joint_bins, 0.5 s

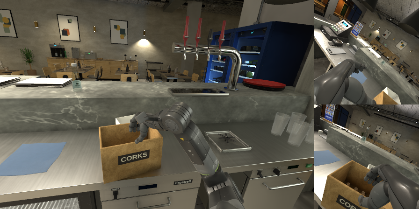R joints 13 56 36 132 -129 94 -138, 405 -443 1084, 43 9 -90, 82 -44 35, 40, tips 15 19 124, 21 75 125, 4 74 125, -12 74 122, -27 76 109. L joints 92 28 -26 120 66 -90 114, 407 35 1352, 18 -93 -31, -98 -18 -2, 96, tips 15 12 123, 21 -106 124, 4 -106 125, -13 -107 122, -28 -104 102. Torso joints 263. Camera 78 -79 1393, 51 -79 -35, -83 -56 5

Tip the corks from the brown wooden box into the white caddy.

105 117 115 127 109 121 113 88 128 129 129 128 127 128 128 128 128 128 128 128 128 128 128 127 128 128 128 128 128 128 255 128 128 128 128 128 128 128 128 128 128 128 128 128 128 128 129
